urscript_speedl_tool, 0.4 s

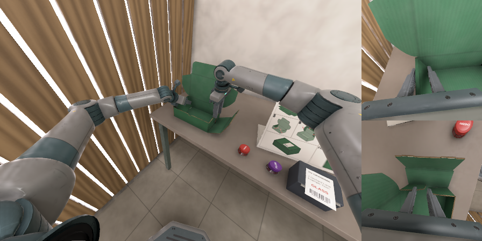R 211 444 549, 10 99 12, -66 16 -74, 32. L 44 475 719, 50 59 63, 80 -6 -59, 35. Base. Head 13 42. Camera 528, 0 67 74, 100 0 0

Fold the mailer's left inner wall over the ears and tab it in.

speedl(in_tool([0.000, 0.000, 0.000, 0.00, 0.00, 0.00]), a=5) # right
rq_move(190) # right
speedl(in_tool([-0.009, -0.022, 0.008, 0.04, 0.00, 0.05]), a=5) # left
rq_move(218) # left
set_base([0.000, 0.000, 0.000])
set_head([0.00, 0.00])
